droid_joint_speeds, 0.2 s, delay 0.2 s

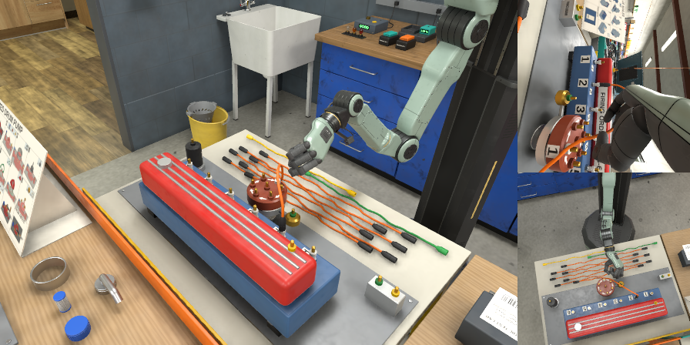R joints -13 16 121 15 -71 -69, 686 176 987, 78 -16 -61, 31 94 16, 10, tips 22 36 128, 23 77 130, 8 52 89, -13 48 79. Torso joints 569. Base. Camera 982 1008 1618, -20 -78 -59, -97 25 -1

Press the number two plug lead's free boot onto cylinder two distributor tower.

[0.42, 0.23, -0.43, -0.15, -0.31, 0.60, 0.91, 0.000, 0.000, 0.000, 0.000, 0.000, 0.000, 0.000, 0.000, 0.000, 0.000, 0.000, 0.000, 0.000, 0.000, 0.000, 0.00]
